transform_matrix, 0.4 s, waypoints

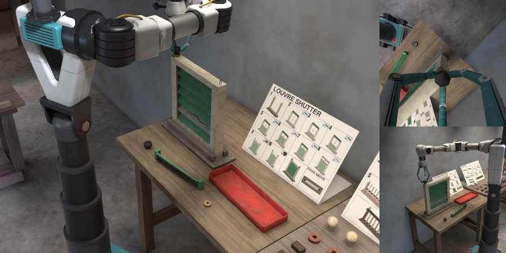R 626 -6 381, 0 0 -100, 98 -19 0, 27, tips 0 -19 197, 17 10 198, -17 10 198. Base. Camera -870 -965 1206, 71 42 -56, 52 -86 0
matrix: 0.188 0.982 -0.002 0.626 0.982 -0.188 0.003 -0.006 0.002 -0.003 -1.000 0.381; gripper: 0.027; thumb: 0.000 -0.019 0.197; index: 0.017 0.010 0.198; middle: -0.017 0.010 0.198
base: 0.000 0.000 0.000

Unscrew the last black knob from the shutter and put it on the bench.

matrix: -0.754 0.656 -0.002 0.627 0.656 0.754 0.001 -0.008 0.003 0.000 -1.000 0.383; gripper: 0.061; thumb: 0.000 0.024 0.177; index: -0.037 -0.022 0.162; middle: 0.037 -0.021 0.162
